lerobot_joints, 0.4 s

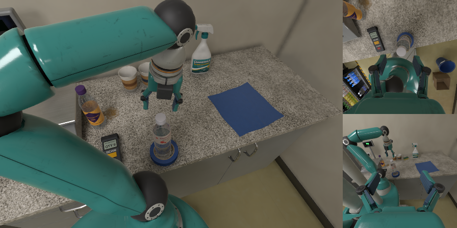R joints 9 -9 111 61 95 82, 311 -111 457, -6 99 -12, 99 5 -12, 96. L joints 15 -35 121 -30 91 -123, 156 383 295, -9 16 -98, 95 -29 -13, 66. Torso joints 588. Camera 83 72 659, 20 59 -78, 95 -32 0
{"right_j1.pos": 8.7, "right_j2.pos": -9.1, "right_j3.pos": 111.2, "right_j4.pos": 60.8, "right_j5.pos": 95.4, "right_j6.pos": 81.8, "right_grip.pos": 100, "left_j1.pos": 14.6, "left_j2.pos": -34.7, "left_j3.pos": 121.2, "left_j4.pos": -29.8, "left_j5.pos": 90.8, "left_j6.pos": -122.5, "left_grip.pos": 69, "t1.pos": 588.4}

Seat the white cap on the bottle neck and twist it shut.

{"right_j1.pos": 8.6, "right_j2.pos": -9.2, "right_j3.pos": 111.3, "right_j4.pos": 60.8, "right_j5.pos": 95.4, "right_j6.pos": 81.8, "right_grip.pos": 100, "left_j1.pos": -6.8, "left_j2.pos": -30.2, "left_j3.pos": 118.8, "left_j4.pos": -36.6, "left_j5.pos": 105.1, "left_j6.pos": -104.7, "left_grip.pos": 69, "t1.pos": 588.4}
